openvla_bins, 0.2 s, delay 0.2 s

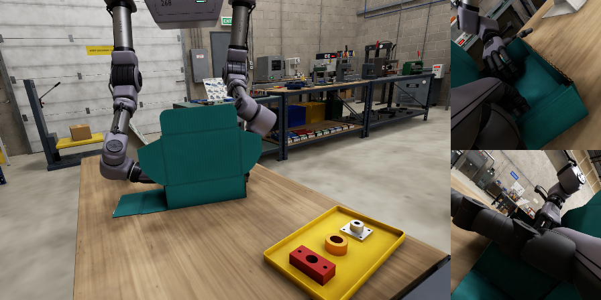R -152 145 817, 53 81 25, 84 -54 -3, 56, tips 123 11 37, 24 84 125, 5 81 125, -14 85 122, -36 86 110. L 31 102 831, 10 97 24, 97 -15 18, 60, tips 15 -9 124, 24 -84 126, 5 -84 125, -14 -85 121, -36 -85 109. Base. Camera 378, -7 -95 -30

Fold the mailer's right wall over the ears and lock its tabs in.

128 128 128 128 128 128 150 128 128 128 128 128 128 128 128 128 128 128 128 128 128 128 128 128 128 128 128 128 160 128 128 128 128 128 128 128 128 128 128 128 128 128 128 128 128 128 128
